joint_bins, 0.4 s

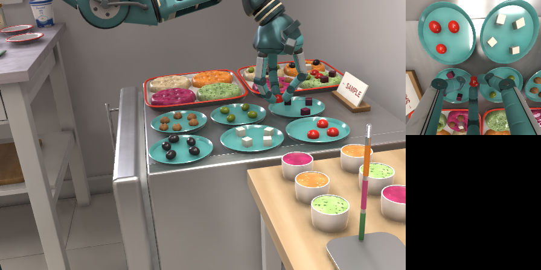R joints -22 41 59 -26 -69 -139, 627 168 910, 0 0 -100, -95 30 0, 16, tips 0 -15 152, 15 9 152, -14 8 152. Torso joints 727. Base. Camera 601 -752 1235, -14 90 -41, 99 11 -8

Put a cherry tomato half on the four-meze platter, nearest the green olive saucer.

92 112 159 113 98 153 3 128 128 128 128 128 128 128 128 128 128 128 128 128
